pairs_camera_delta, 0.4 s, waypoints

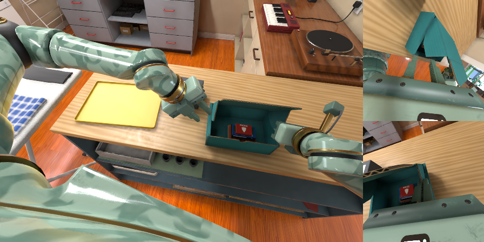R 311 13 485, 15 -26 95, 97 20 -10, 2. L 62 -21 474, 61 41 68, 78 -47 -41, 32. Base. Head 22 56. Camera 1384, 0 -56 -83

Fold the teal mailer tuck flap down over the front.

R: position x=+0 y=-1 z=+0 rotation rx=+0.1 ry=+0.2 rz=+0.1 grip=+2 | L: position x=+4 y=-15 z=-14 rotation rx=-12.0 ry=+9.4 rz=-8.8 | base forward=+0 left=+0 turn_left=+0.0
